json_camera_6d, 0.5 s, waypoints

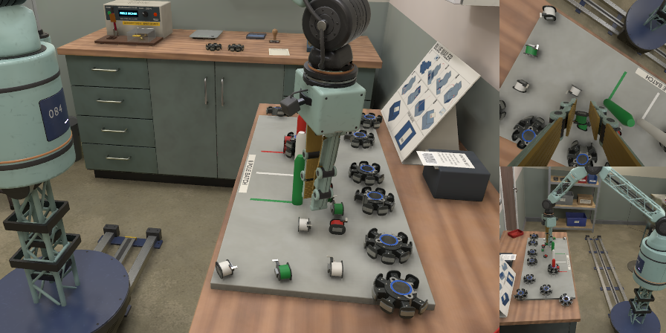R 131 53 870, -2 84 54, -27 -52 81, 30. Base. Camera 1384, 1 -89 -46
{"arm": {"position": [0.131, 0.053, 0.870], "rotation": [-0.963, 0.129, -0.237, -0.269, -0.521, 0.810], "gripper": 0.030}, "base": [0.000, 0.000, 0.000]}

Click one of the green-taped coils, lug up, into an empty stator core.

{"arm": {"position": [0.212, 0.040, 0.923], "rotation": [-0.978, 0.120, -0.169, -0.207, -0.543, 0.814], "gripper": 0.000}, "base": [0.000, 0.000, 0.000]}
